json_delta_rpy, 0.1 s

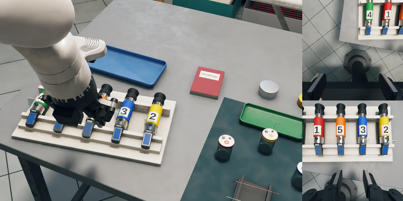R 467 -159 926, 34 -1 -94, 0 -100 1, 37. L 453 77 1029, 0 0 -100, 0 -100 0, 85. Camera 29 -378 1433, 70 16 -70, 23 -97 1

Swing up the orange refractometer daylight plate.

{"right": {"position": {"x": 1.9, "y": 8.6, "z": -14.4}, "rotation": {"roll": 0.2, "pitch": -0.8, "yaw": 0.0}}}
